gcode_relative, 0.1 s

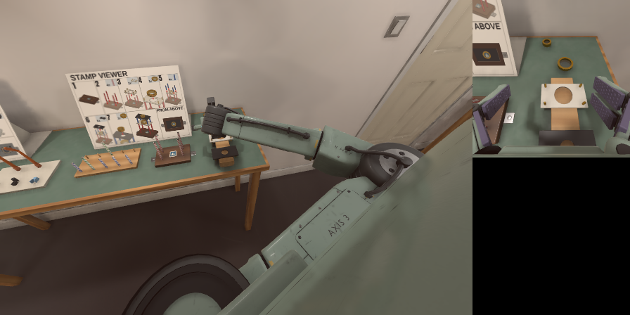R 723 -273 110, 73 -29 -62, -37 -93 0, 120. Base. Camera 221 -44 515, 56 -38 -74, -56 -83 0

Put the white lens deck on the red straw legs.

G91 G1 X0.9 Y-6.7 Z-10.2
